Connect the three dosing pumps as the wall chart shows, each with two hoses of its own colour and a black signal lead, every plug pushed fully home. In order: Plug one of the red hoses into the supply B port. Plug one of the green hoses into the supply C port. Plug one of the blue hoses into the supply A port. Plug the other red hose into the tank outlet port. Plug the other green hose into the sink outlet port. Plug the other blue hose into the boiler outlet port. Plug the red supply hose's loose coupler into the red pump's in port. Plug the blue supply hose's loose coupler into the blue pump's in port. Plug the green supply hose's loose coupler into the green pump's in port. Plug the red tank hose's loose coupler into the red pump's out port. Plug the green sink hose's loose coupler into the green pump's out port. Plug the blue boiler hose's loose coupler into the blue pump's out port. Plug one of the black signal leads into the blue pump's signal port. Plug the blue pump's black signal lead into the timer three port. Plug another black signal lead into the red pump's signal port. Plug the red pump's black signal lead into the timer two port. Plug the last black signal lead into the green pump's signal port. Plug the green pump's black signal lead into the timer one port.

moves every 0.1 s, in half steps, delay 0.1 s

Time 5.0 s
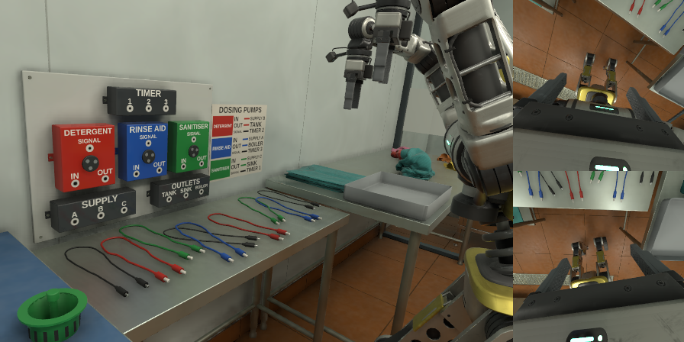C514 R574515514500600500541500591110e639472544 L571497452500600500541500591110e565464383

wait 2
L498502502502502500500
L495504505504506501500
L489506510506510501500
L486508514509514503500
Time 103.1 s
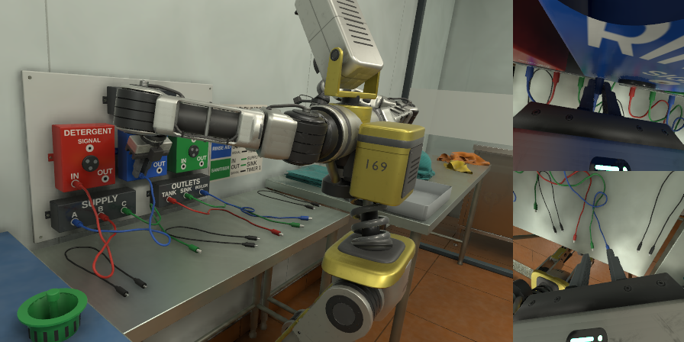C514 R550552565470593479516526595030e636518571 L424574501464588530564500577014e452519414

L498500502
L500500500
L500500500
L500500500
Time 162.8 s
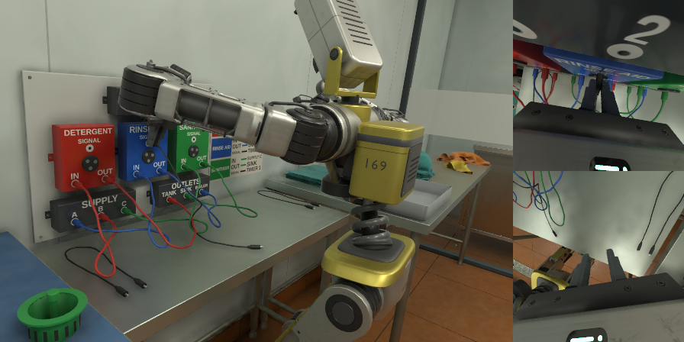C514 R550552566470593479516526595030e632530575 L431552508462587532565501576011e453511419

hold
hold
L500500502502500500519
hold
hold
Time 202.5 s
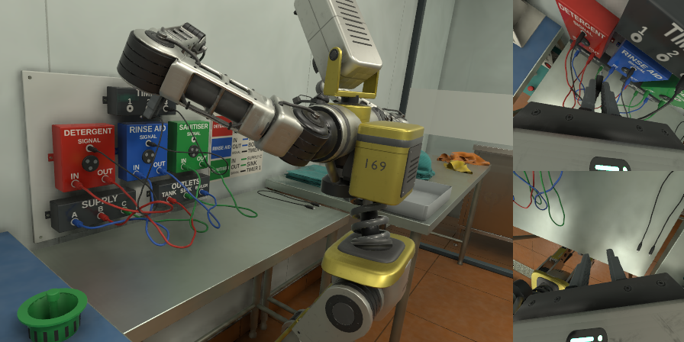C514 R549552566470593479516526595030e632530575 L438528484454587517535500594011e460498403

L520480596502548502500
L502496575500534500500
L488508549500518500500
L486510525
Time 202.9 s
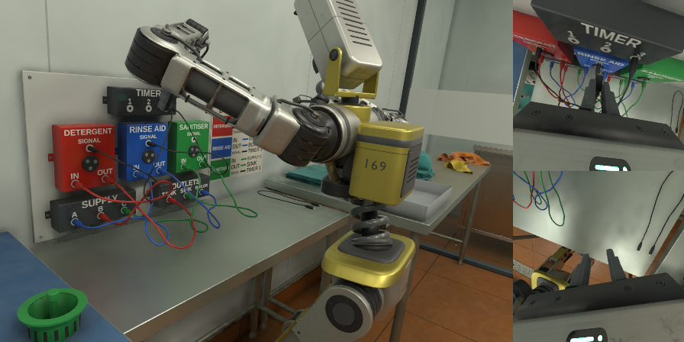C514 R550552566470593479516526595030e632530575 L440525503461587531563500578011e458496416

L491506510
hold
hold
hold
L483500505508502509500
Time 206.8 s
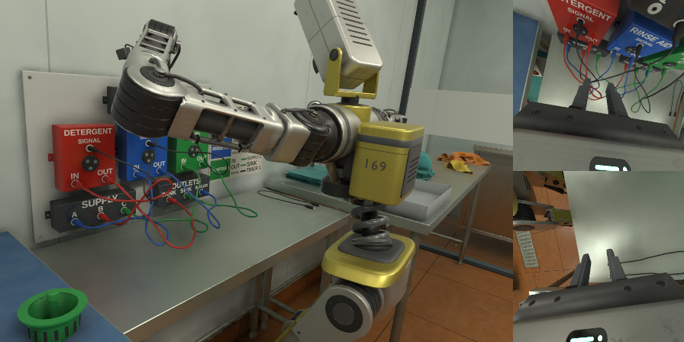C514 R557576575495591460412514544030e629527577 L437536460476589538559483579029e470517374

R518554521494416511500 L497556385500500478500
R518554521493418509500e457484523 L498554389501498480500
R518554523491418508500e453494522 L500546401501498482500e534522472
R518552523491416508500e451500522 L500534425502500486500e540520473
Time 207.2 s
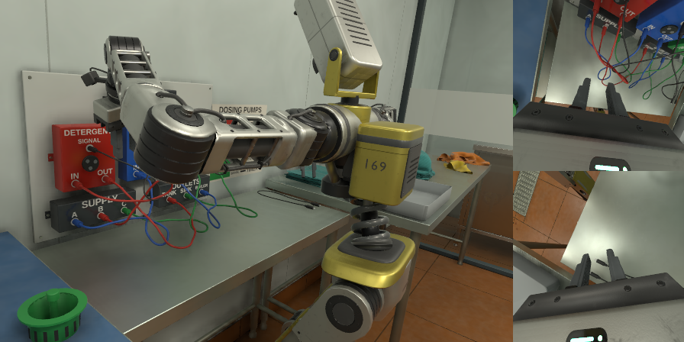C514 R561588580514589457402508484030e619524582 L436548436490591539555472579029e483527361

R516556522491418506500e451500520 L500522451501500492500e528512483
R515558520490422504500 L500510476499500496500e511506494
R513556518492434501500 L499502494e502502500
R510548512494458501500e473518509 Le499502504
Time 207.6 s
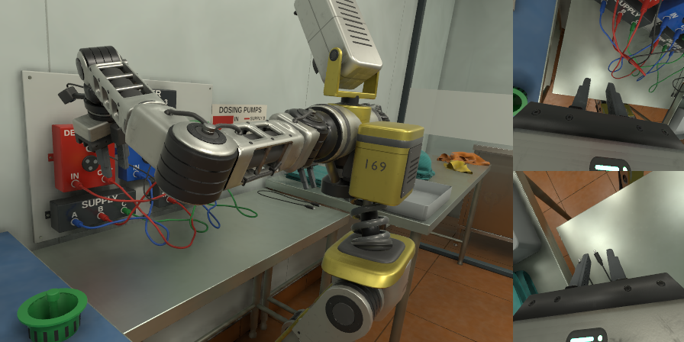C514 R565599584533587464424502436030e611524585 L436552427495592540554469578029e487528359

R505536505498478500500
R502520502500490500500
R498508502
hold
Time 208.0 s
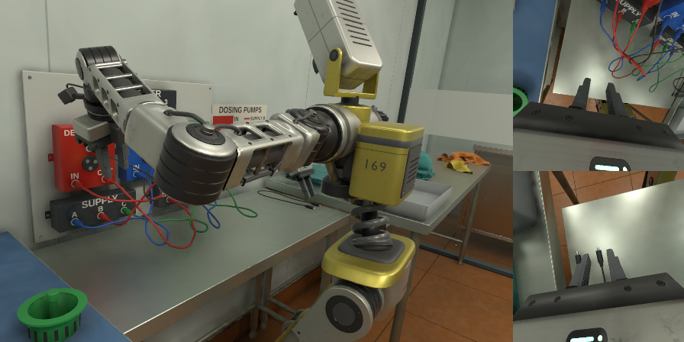C514 R566607585540586470440500420030e606527586 L436552427495592539554469578029e487529359

hold
hold
R502524500
R502548500
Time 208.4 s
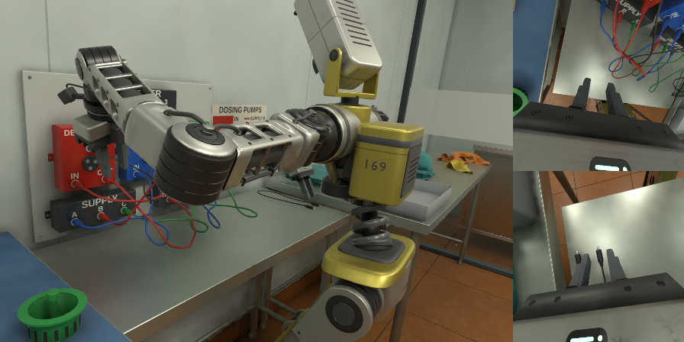C514 R566608585540586470440500420030e606527586 L436552427495592539554469579029e487529359

R502548500
R500536500
R500522500
R500510500500500502470
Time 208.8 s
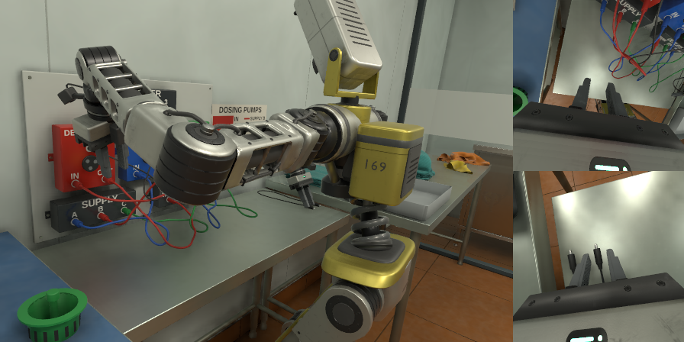C514 R566617585540586469439500420030e603529587 L436552427495592539554469579029e487529359

hold
hold
hold
R500498500
R500480500
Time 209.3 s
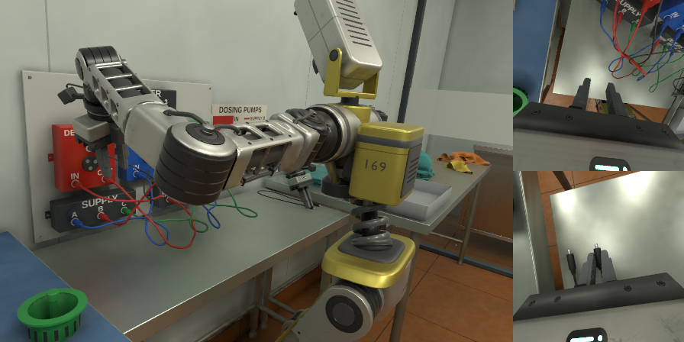C514 R566618585540587470440500420011e603530587 L436552427495592539554469579029e487529359

R500456500
R500424500
R500396500
R500376500e533474490
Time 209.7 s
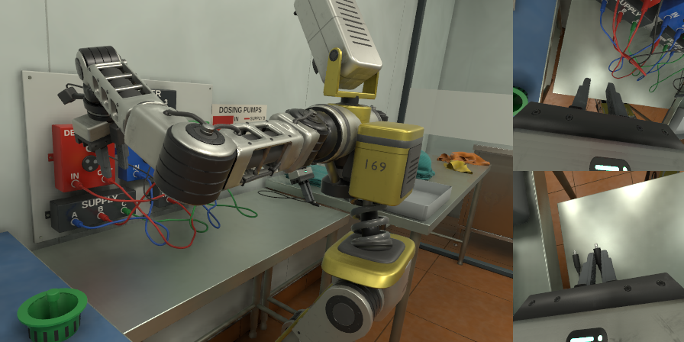C514 R566605585539587470440500420011e609526585 L436552427495592539554469579029e487529359

R500368500e525474492
R498364500e515476493
R495366495498504498500e504478497
R472378478498510498500e486460500
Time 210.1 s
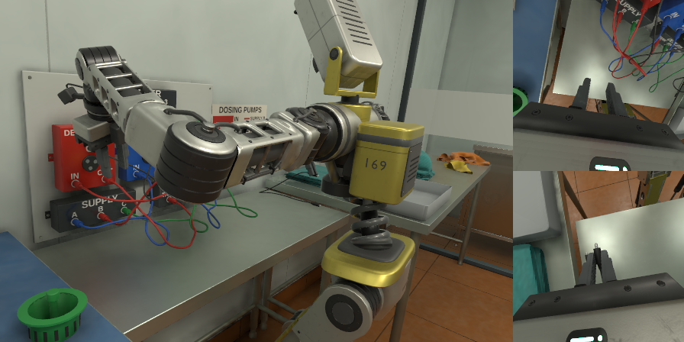C514 R566580586539587470439500420011e614522584 L436552427495592539554469579029e487528359

R445398461500518498500e460444505
R419428443500528498500e444448507
R405458431498534498500e434458507
R398476426498536500500e428462504
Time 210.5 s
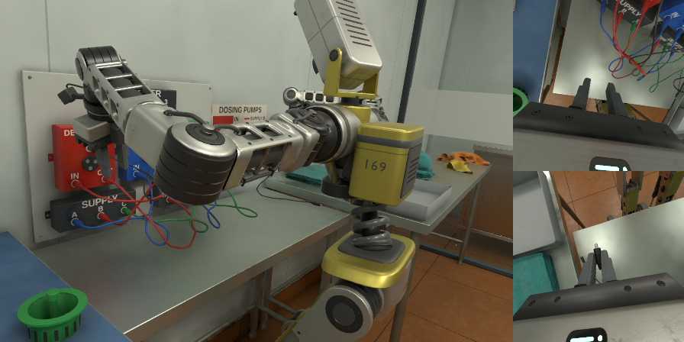C514 R555558578535587465430500429011e607513585 L436552427495592539554469579029e487528359

R396480426500538500500
R397482428500544500500
R400484434498550500500
R403486441498558502500e458478493
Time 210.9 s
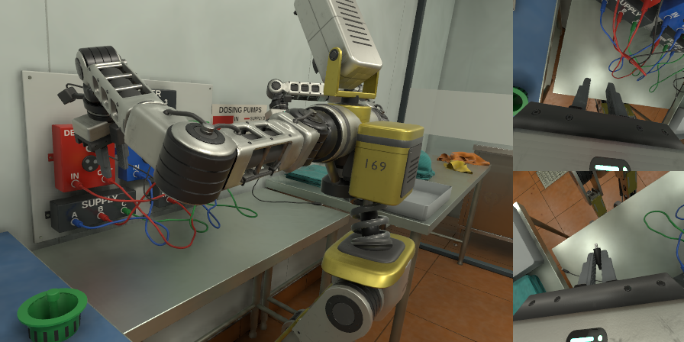C514 R533553562525587457412501452011e592505585 L436552427495592539554469579029e487528359

R408486449500566502500e470476491
R411488454500572502500e480480491
R414490458498574502500e487482492
R414490460498574502500e482476489
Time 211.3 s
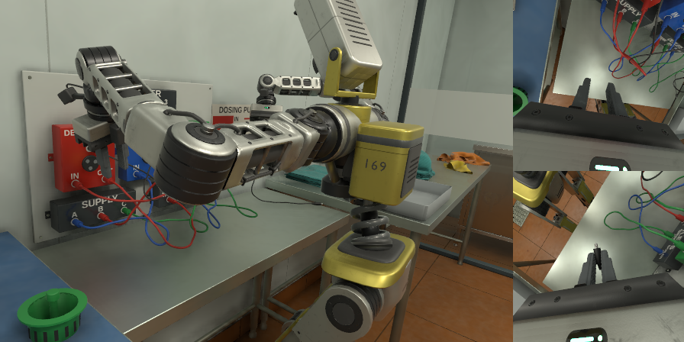C514 R511550550499587450400501504011e583500583 L436552427495592539554469579029e487528359

R414488460500576502500e479470485
R414490462500578500500e473476486
R417492465500580500500
R424498470500582502500
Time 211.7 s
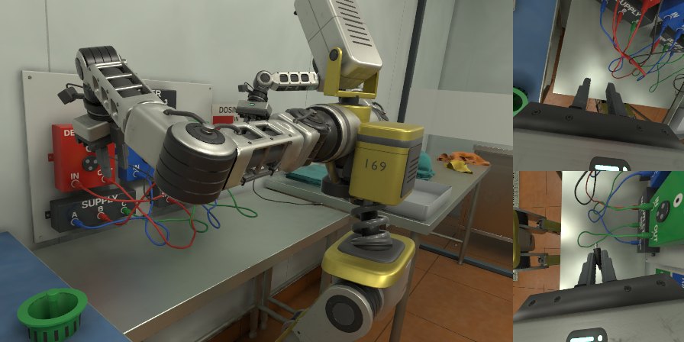C514 R493548541473587459418501557011e577493579 L436552427495592539554469579029e487528359

R431500475500586502500
R438504484500590502500e459414428
R445508489500594502500e450400397
R448510493500594502500e437404369
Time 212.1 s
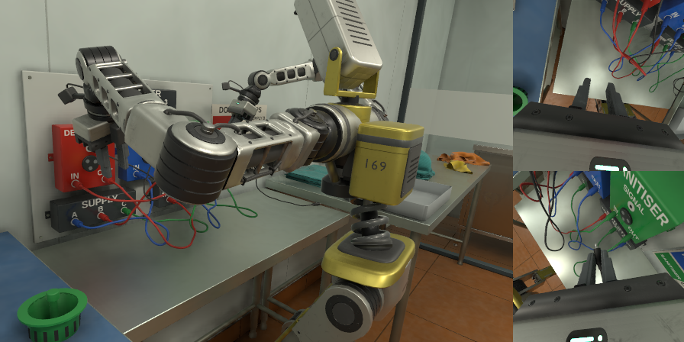C514 R480548537455587480461501592012e571481570 L436552427495592539554469579029e487528359

R451512496500594500500e427424354
R453510498502592500500e424462373
R457510495500588502500e429498413
R467508495500568502500e443516451
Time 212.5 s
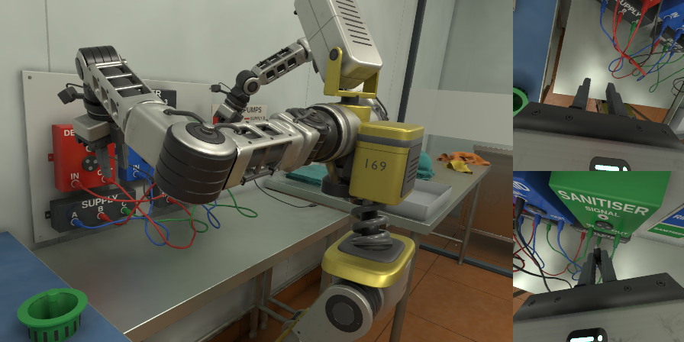C514 R470550536453587515530500596012e556466542 L436552427495592539554469579029e487528359

R477506498500544500500e460518476
R488502498500524500500e477514494
R496500499500510500500e490508504
R500500500500504500500e499504506
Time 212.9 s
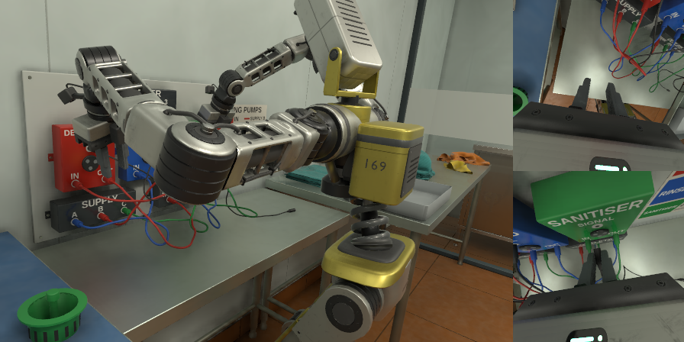C514 R464552535461587531562500578012e546470536 L436552427495592539554469579029e487528359

hold
hold
hold
hold
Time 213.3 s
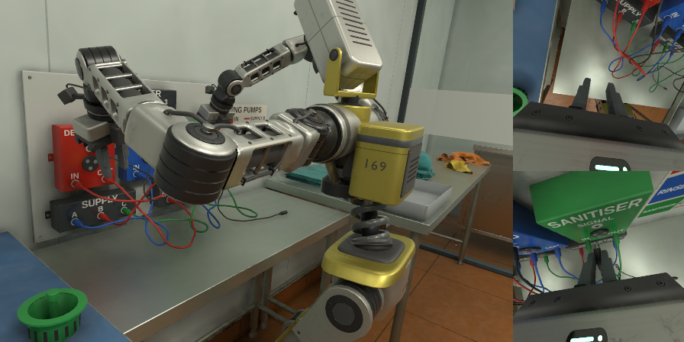C514 R464552535462587532564500577012e546470536 L436552427495592539554469579029e487528359

hold
R491500518498498500500e498512525
R483502531498498498500e493526544
R483502531e491526540
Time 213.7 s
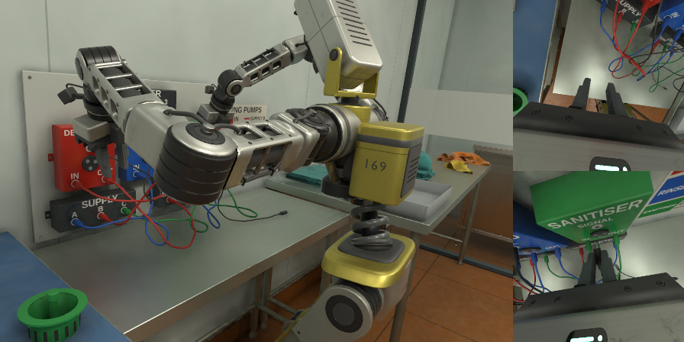C514 R463552536461587531563500577012e546471538 L436552427495592539554469578029e487528359

R483500519e492520524
R484498513e490518516
R484500513e490518516
R484500513e492518515
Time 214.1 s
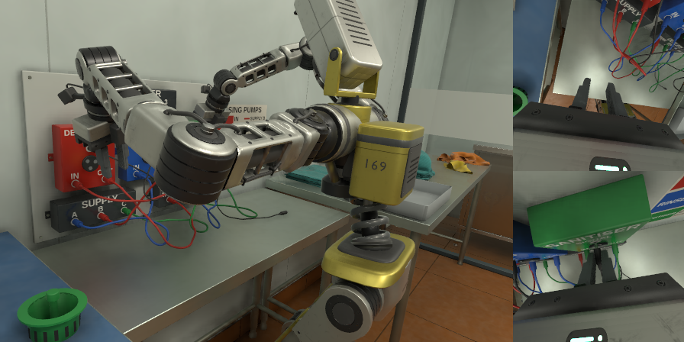C514 R460552541462587530563500578012e544476545 L436552427495592539554469579029e487528359

R482498515e492518513
R480498515e494516513
R480498515e494514511
R493500507e500506510
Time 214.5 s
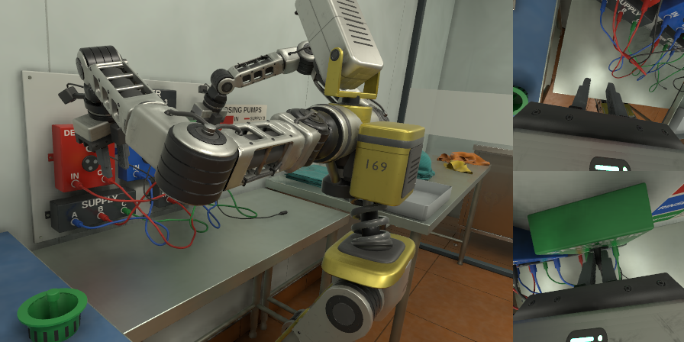C514 R458552543464588530563500578012e542480548 L436552427495592539554469579029e487528359

R500500500e506502509
R502500500
hold
hold
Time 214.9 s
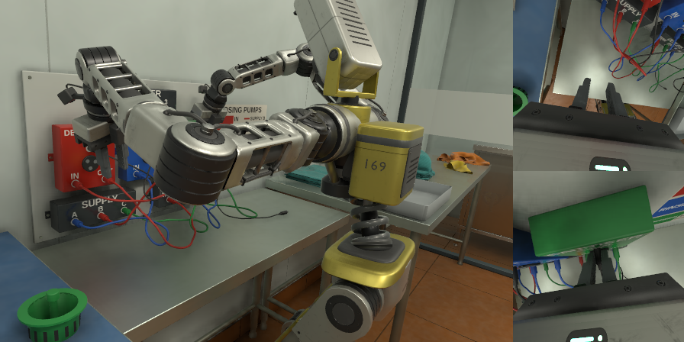C514 R458552543462587530563500578012e543481550 L436552427495592539554469579029e487528359

R502500500500500500521
hold
hold
hold
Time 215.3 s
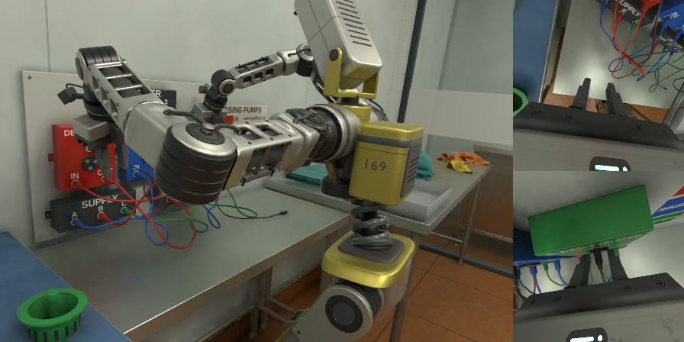C514 R458552543462587530563500578033e543481550 L436552427495592539554469579029e487528359

R505490495
R516472487
R542458485500508500500
R573456490500524500500
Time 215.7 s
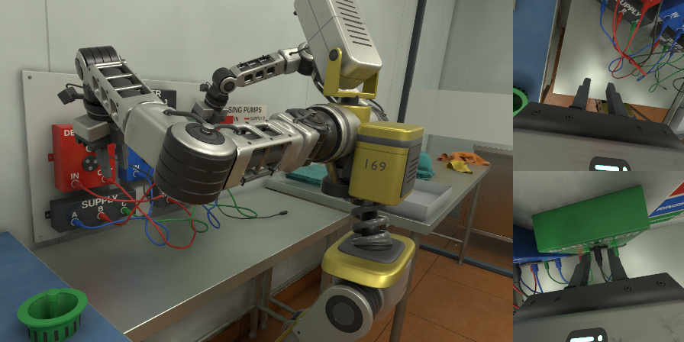C514 R461548541462587531563500577033e547477550 L436552427495592539554469579029e487528359

R591476501500538500500e553452487
R598512518500548500500e542470497
R598538530500554498500e529490513
R597546536500556498500e521504527
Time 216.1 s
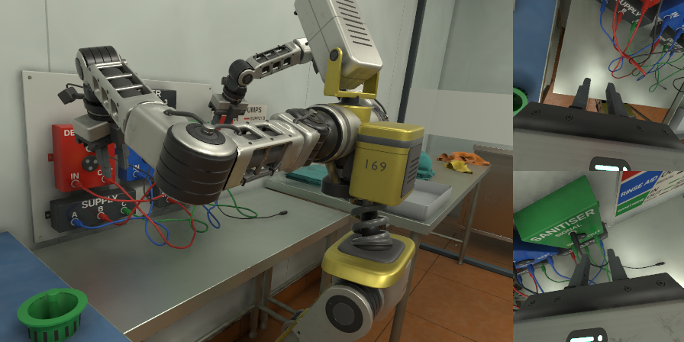C514 R478545542470587539580501560033e555470549 L436552427495592539554469578029e487528359

R595546537500556500500e516512534
R595548535502556500500e515522542
R595548535502556498500e514530546
R595548535500556498500e518532546
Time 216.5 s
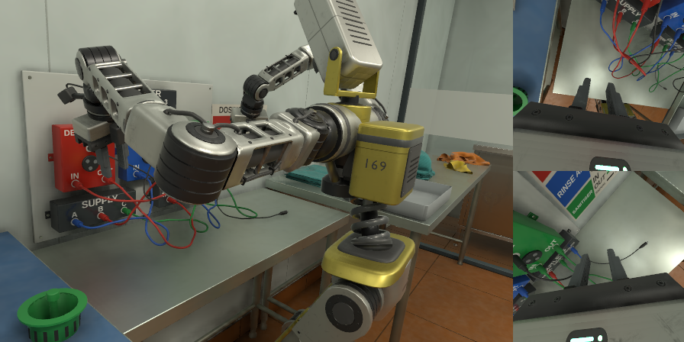C514 R501556550491587549599501517033e560475558 L436552427495592539554469578029e487528359

R595548535500556500500e522534549
R595548535500554500500e527540552
R593552535500554498500e531556562
R591558533502554498500e534576567
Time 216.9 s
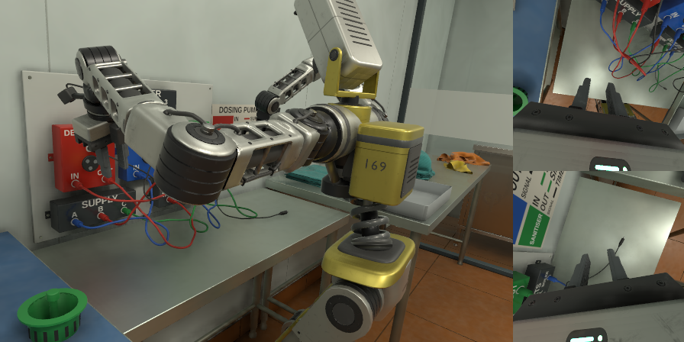C514 R522567558511587548597500476033e566484570 L436552427495592539554469578029e487528359

R578574528502546498500e530596568
R556598521500534500500e519616562
R535614512500520500500e499620545
R515622506e489620528
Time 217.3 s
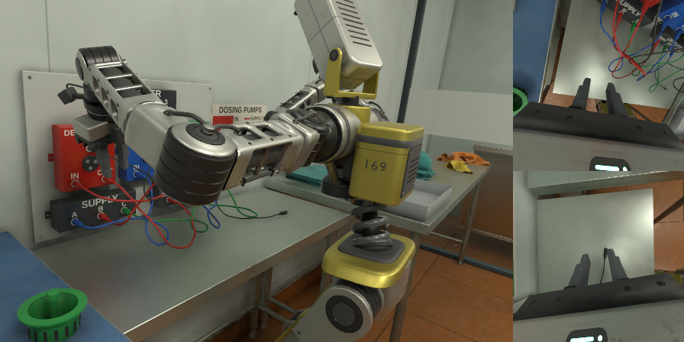C514 R536582563525587542586500449033e571501581 L436552427495592539554469578029e487528359

R504606499500502500500e488608514
R500578498e497580509
R498546500e498546502
R500522500e498524498
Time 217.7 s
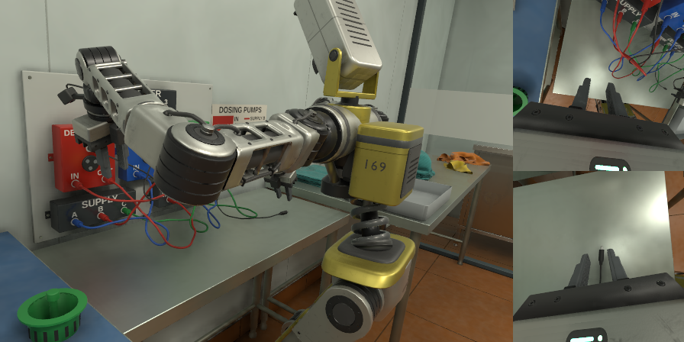C514 R538604563528587541584499446033e569523585 L436552427495592539554469579029e487528359

R500508498
hold
hold
hold
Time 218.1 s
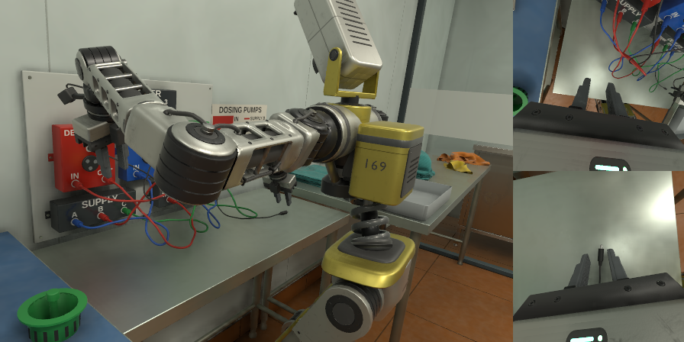C514 R538607563527587542584500446033e569526585 L436552427495592539554469579029e487528359

R500524500500500500497e500524500 Le500498500
R502548500e502544500
R502550500e497542496
R500536500e497528496
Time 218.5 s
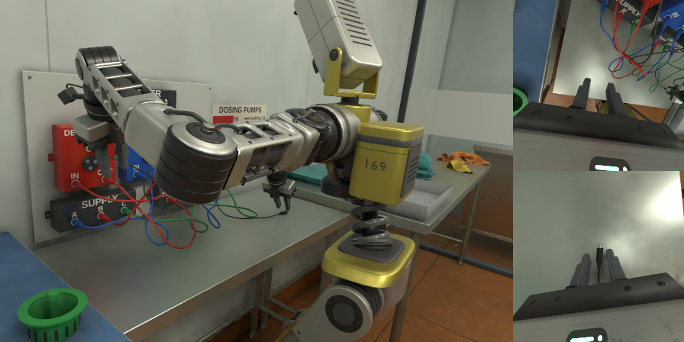C514 R538615563527587541584499446030e569533585 L436552427495592539554469579029e487528359

R500520500
R500510500500500500470
hold
hold
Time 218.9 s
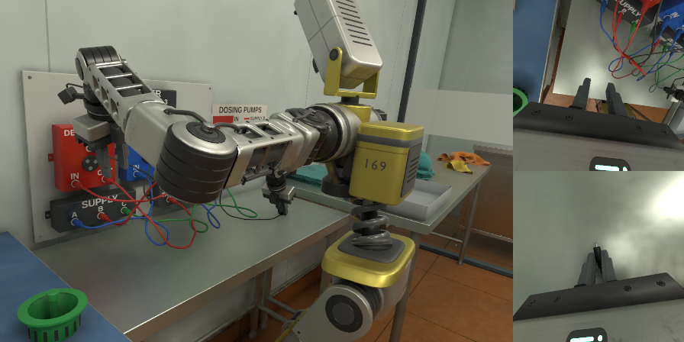C514 R538617563528587542584500446011e568535585 L436552427495592539554469578029e487528359

hold
R500500500
R500482500
R500458500
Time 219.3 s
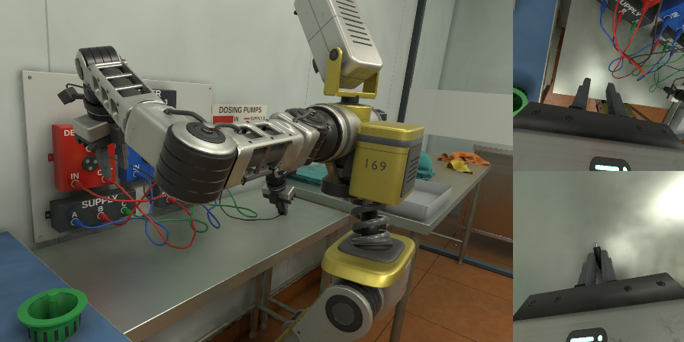C514 R538617563527587542584499446011e568535585 L436552427495592539554469579029e487528359

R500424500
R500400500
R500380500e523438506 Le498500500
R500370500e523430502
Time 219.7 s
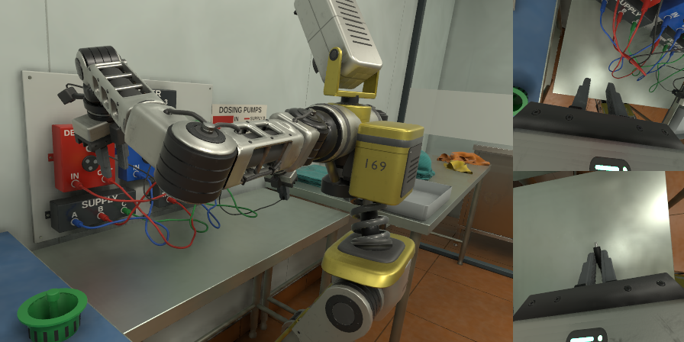C514 R538596563527587542584500446011e574524586 L436552427495592539554469579029e487528359

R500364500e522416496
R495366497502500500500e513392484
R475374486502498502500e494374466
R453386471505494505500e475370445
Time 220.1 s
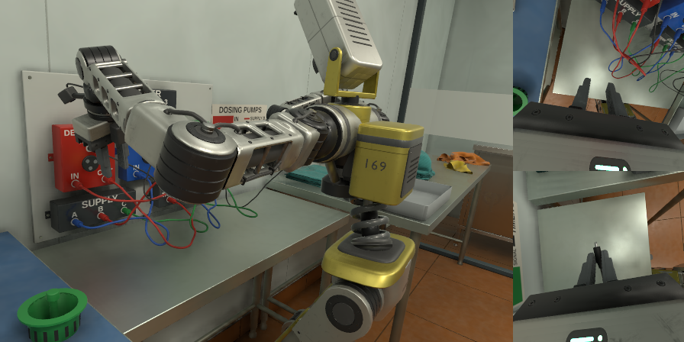C514 R537571563526587542584501446013e577509585 L436552427495592539554469579029e487528359

R426408456506492509500e450384431
R407432443508490513500e432410424
R398448436509488517500e425440427
R396454434509486517500e428464433
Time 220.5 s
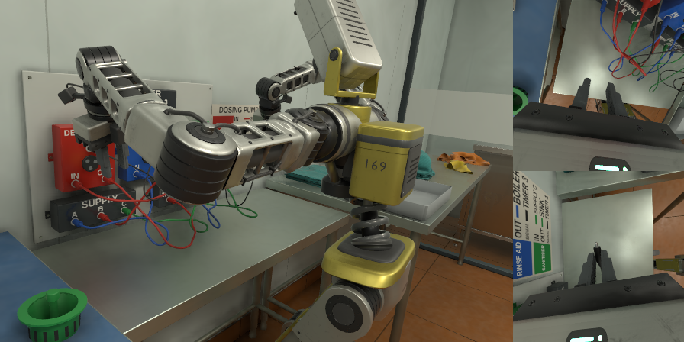C514 R520552552516586548587510452011e567485571 L436552427495592539554469579029e487528359

R396454436507486517500e430476435
R396454436507486517500
R395454432507484519500
R397456430507480519500
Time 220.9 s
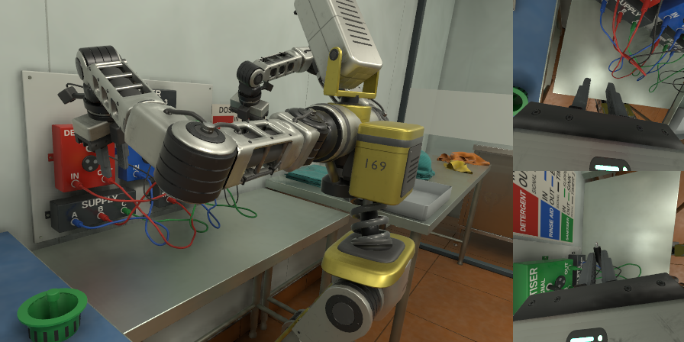C514 R497542538501584554590524462011e552478557 L436552427495592539554469579029e487528359

R403458429505474519500
R408460426503470520500e465494439
R410462424503466520500e472494440
R411462420503462520500e475500447
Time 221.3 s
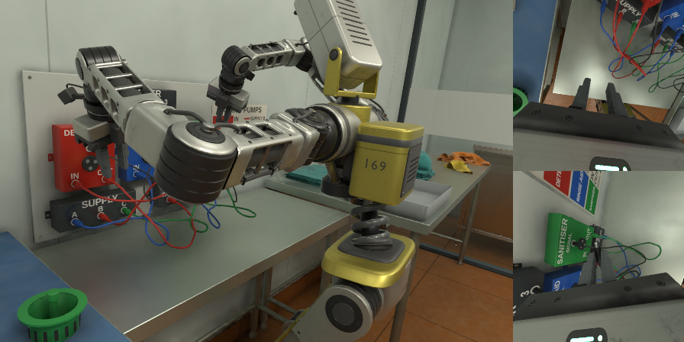C514 R474532520475580555591539484011e540477539 L436552427495592539554469579029e487528359

R413464419501460520500e473510460
R414464421499460520500
R413468427499456520500
R409476432497450519500
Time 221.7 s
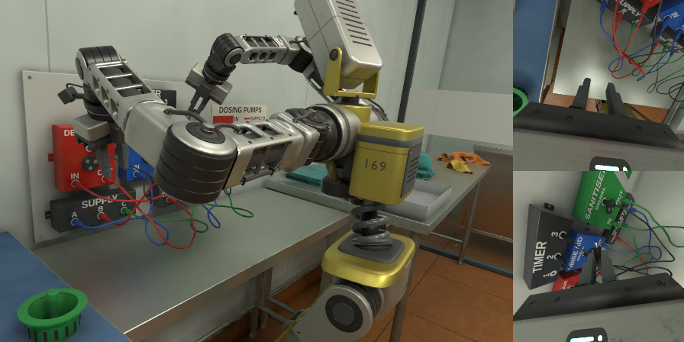C514 R456524503450575544585551511011e534479530 L436552427495592539554469579029e487528359

R408488445495444517500
R410498456494436515500e480536524
R412508468494432513500e480546538
R419514477492434512500e476558540
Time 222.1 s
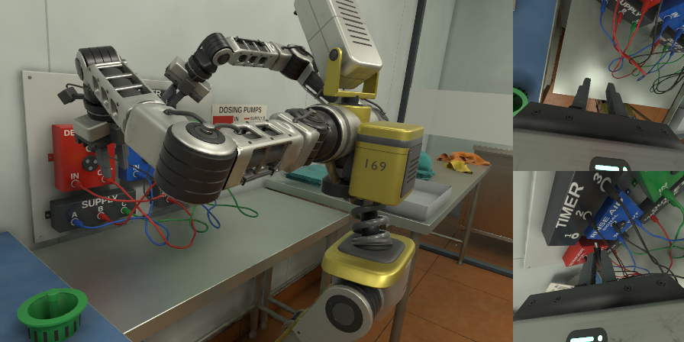C514 R439523493431570518570559540011e530485531 L436552427495592539554469579029e487528359

R439514486493448509500
R458508493495466507500
R477504498496482503500
R490504500500492500500
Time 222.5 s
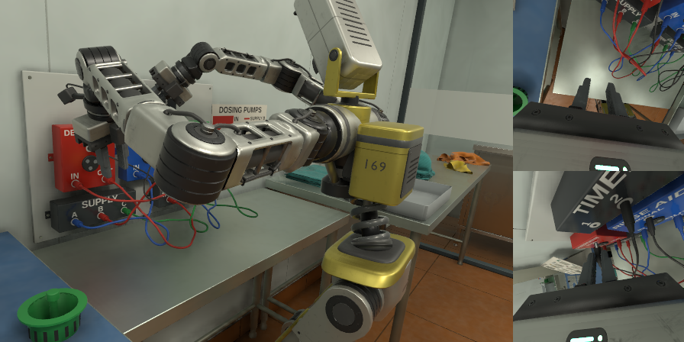C514 R427526489426566490550564558011e526496537 L436552427495592539554469579029e487528359

R496502501500496500500
hold
hold
hold
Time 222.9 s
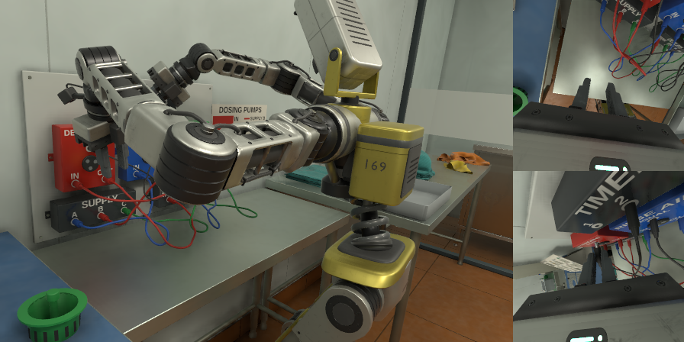C514 R426526489426566488549564559011e525497538 L436552427495592539554469579029e487528359

hold
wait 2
R495502509495492495500
R489502518492484489500
R484504527489480486500
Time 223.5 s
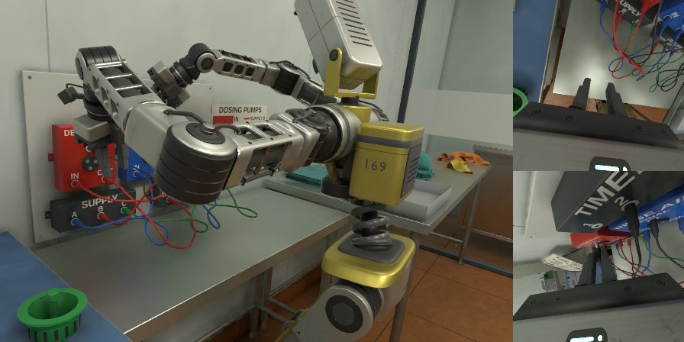C514 R426526490427567486548564559011e525498538 L436552427495592539554469578029e487528359

R486504523489480486500
R492502513492486491500
hold
R500500500
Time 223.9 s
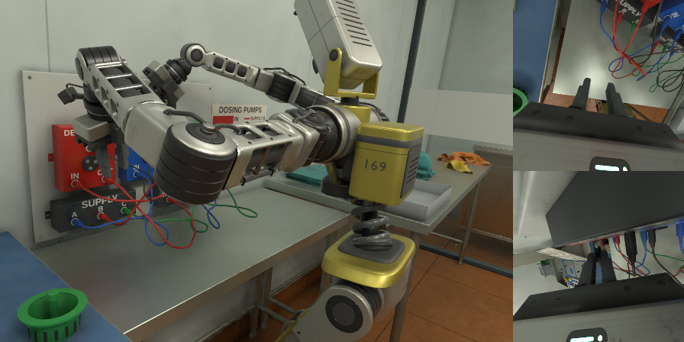C514 R423527495437572471546564561011e523504538 L436552427495592539554469579029e487528359

hold
R498500500
R495500505
R491500508
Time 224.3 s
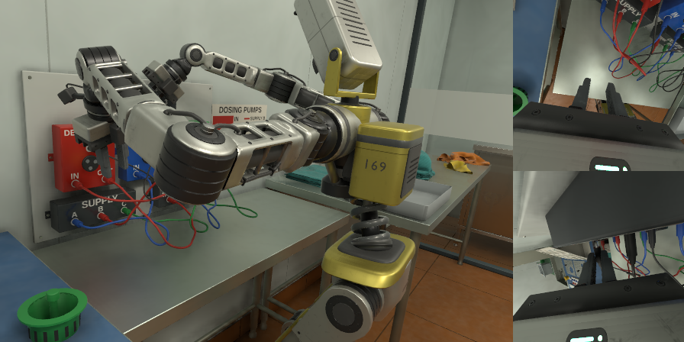C514 R423527495437572472546564561011e522504537 L436552427495592539554469579029e487528359

R489498510500502502500
R490496512503504504500
R488494514505506507500
R485494519506508509500
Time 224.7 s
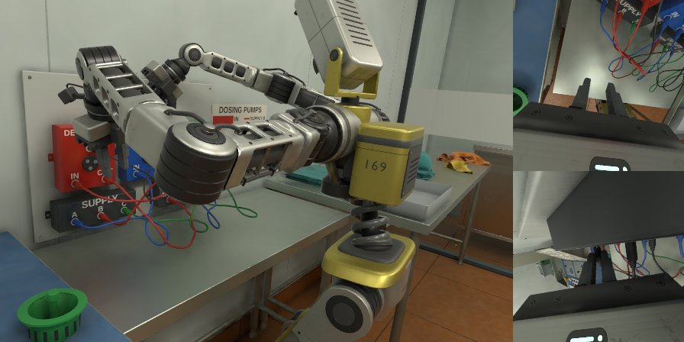C514 R422527496436572473546564562011e522504536 L436552427495592539554469579029e487528359

R481494521504508510500
R482496523503510508500
R495500509503506504500
R507502493
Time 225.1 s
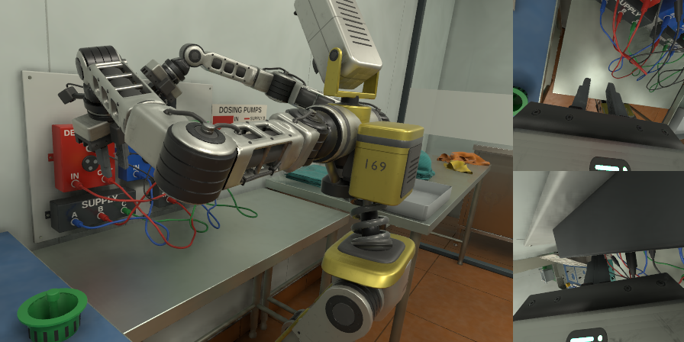C514 R420526498432570478546565561000e522504537 L436552427495592539554469579029e487528359

hold
hold
hold
hold
